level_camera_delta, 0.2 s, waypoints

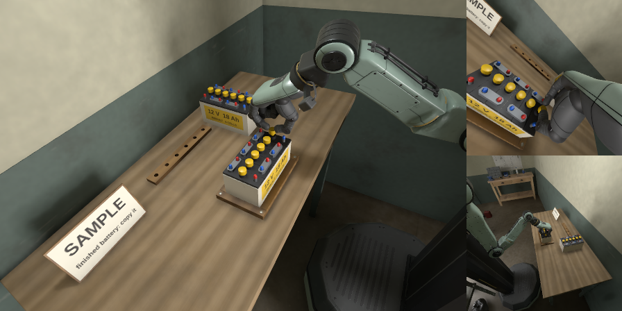R 62 426 520, 5 100 8, -85 0 53, 5, tips 22 38 129, 24 70 131, 8 54 76, -14 52 68. Base. Camera 539, -6 70 71, 100 9 0

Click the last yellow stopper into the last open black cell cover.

R500505500500500500495t500506497i501494497m500500500r500500500 B500500500
